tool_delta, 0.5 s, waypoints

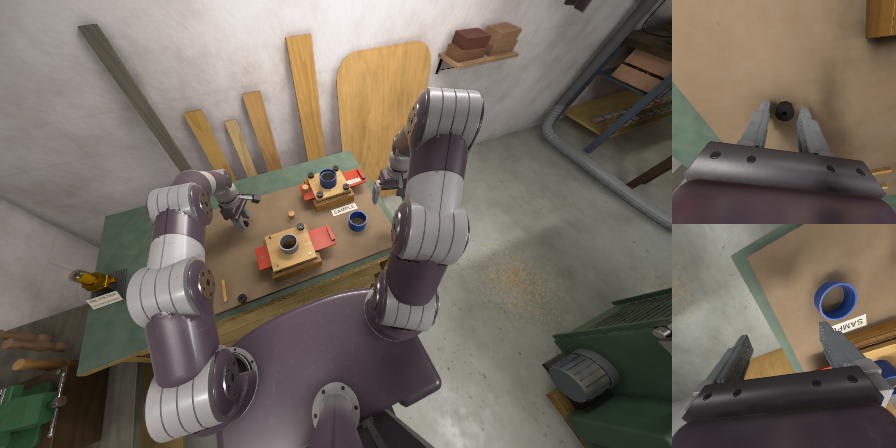R 188 617 503, 0 100 0, -99 0 -15, 94. L -359 728 476, 0 100 0, -12 0 -99, 40. Base. Camera 1615, 0 84 54, 100 0 0

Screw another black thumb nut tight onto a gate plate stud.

R500500500 L500501515500500499500 B500500500
